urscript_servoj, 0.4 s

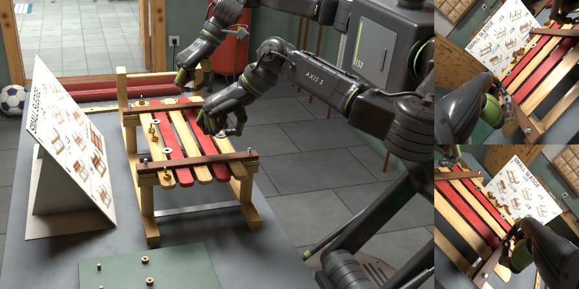R joints 97 43 -92 108 66 -68 54, 528 -125 194, 1 -1 -100, 96 28 1, 9, tips 18 30 107, 18 63 108, 7 45 63, -10 42 56, -22 41 51. L joints 88 44 -80 108 63 -73 50, 525 129 194, 0 -1 -100, -96 28 -1, 9, tips 18 -30 107, 18 -62 109, 6 -45 63, -10 -42 56, -22 -42 51. Torso joints 396. Base. Camera 796 1018 703, -25 -83 -49, -96 27 4
servoj([1.6857, 0.7539, -1.5992, 1.8767, 1.1468, -1.1809, 0.9340]) # right
rq_move(232) # right
set_thumb([0.018, 0.030, 0.107]) # right
set_index([0.018, 0.063, 0.108]) # right
set_middle([0.007, 0.045, 0.063]) # right
set_ring([-0.010, 0.042, 0.056]) # right
set_little([-0.022, 0.041, 0.051]) # right
servoj([1.5286, 0.7682, -1.3982, 1.8900, 1.0968, -1.2786, 0.8801]) # left
rq_move(232) # left
set_thumb([0.018, -0.030, 0.107]) # left
set_index([0.018, -0.062, 0.109]) # left
set_middle([0.006, -0.045, 0.063]) # left
set_ring([-0.010, -0.042, 0.056]) # left
set_little([-0.022, -0.042, 0.051]) # left
set_torso([0.396])
set_base([0.000, 0.000, 0.0000])

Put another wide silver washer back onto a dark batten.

servoj([1.6803, 0.8831, -1.5783, 2.0872, 1.1595, -1.1997, 0.9346]) # right
rq_move(255) # right
set_thumb([0.018, 0.036, 0.104]) # right
set_index([0.019, 0.056, 0.106]) # right
set_middle([0.007, 0.045, 0.064]) # right
set_ring([-0.011, 0.042, 0.056]) # right
set_little([-0.021, 0.041, 0.051]) # right
servoj([1.5095, 0.8947, -1.3730, 2.1012, 1.1241, -1.3011, 0.8939]) # left
rq_move(255) # left
set_thumb([0.018, -0.036, 0.104]) # left
set_index([0.019, -0.054, 0.105]) # left
set_ring([-0.010, -0.043, 0.056]) # left
set_little([-0.021, -0.042, 0.051]) # left
set_base([0.000, 0.000, 0.0002])
